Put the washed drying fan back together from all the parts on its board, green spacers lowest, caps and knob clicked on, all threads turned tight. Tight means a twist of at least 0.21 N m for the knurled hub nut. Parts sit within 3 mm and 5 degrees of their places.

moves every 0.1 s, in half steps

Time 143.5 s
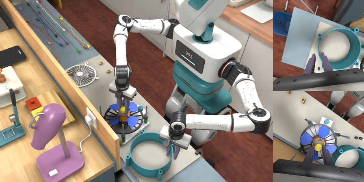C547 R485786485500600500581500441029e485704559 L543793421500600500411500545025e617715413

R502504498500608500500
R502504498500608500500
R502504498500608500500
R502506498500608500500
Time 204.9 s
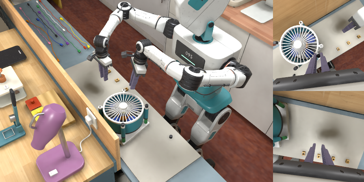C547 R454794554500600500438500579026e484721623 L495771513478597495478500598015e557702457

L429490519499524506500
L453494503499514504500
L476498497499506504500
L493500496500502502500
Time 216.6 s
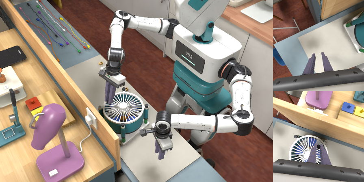C547 R466766482484597482427501569014e481704569 L528794423500600500466500594027e602719414

R426510516
R449516510500502502500
R473514505
hold
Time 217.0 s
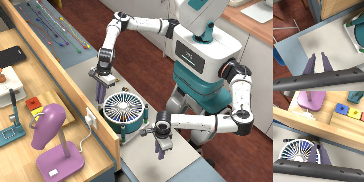C547 R454769485483597482428500570014e480707571 L528794423500600500466500594027e602719414

hold
hold
R500500500
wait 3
R500510500
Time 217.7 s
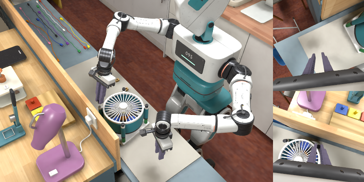C547 R454769485482597482428500570014e480707571 L528794423500600500466500594027e602719414

R500522498
R500526498500500498500
R500522500
R500520500
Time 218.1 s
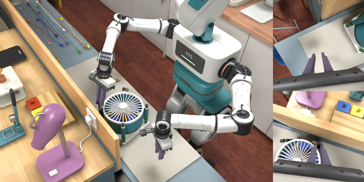C547 R454774485483597482428500570014e479709571 L528794423500600500466500594027e602719414

R500520500
R500526500
R500534500
R500542500
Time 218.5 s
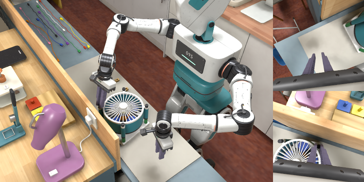C547 R454777485482596481429500570014e479711571 L528793423500600500466500594027e602719414

R500552502 L496504497
R500556500
R500560500505500497500
hold
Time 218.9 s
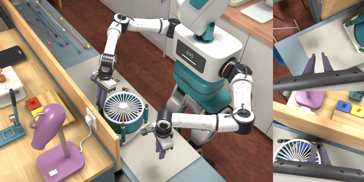C547 R454777485480596480429500570014e478711572 L529793423500600500466500594027e602719414

hold
R500542500
R500526500
R500510500
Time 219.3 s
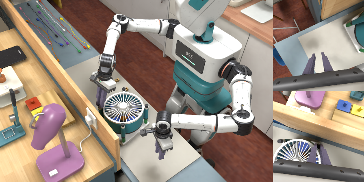C547 R454777485482596481429500570014e478711571 L528794423500600500466500594027e602719414

R500498500
R500494500
hold
hold
R500494500500500500513
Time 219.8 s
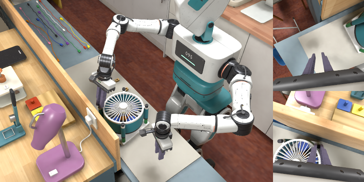C547 R454777485483597482429500570014e479711571 L528794423500600500466500594027e602719414

hold
hold
R500494500
hold
hold
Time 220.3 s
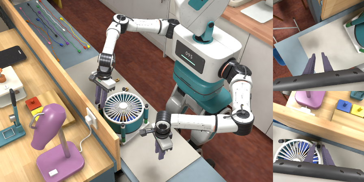C547 R454776485483597482429500570027e479710571 L528794423500600500466500594027e602719414

R500494500
R500476502
R497464518503502496500
R490462549505506495500e500478531
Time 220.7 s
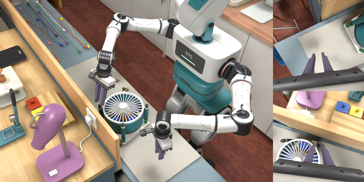C547 R454772485483597482429500570027e479708571 L528794423500600500466500594027e602719414

R483472576505510493500e497480556
R479484598506512489500
R477496608508512489500
R477504608508512489500
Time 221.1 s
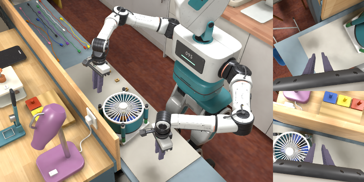C547 R449767506489599489435501576027e478706586 L528794423500600500466500594027e602719414

R477508608508512489500
R477510608508512489500
R477512606510512490500
R478514604510512492500e508508554
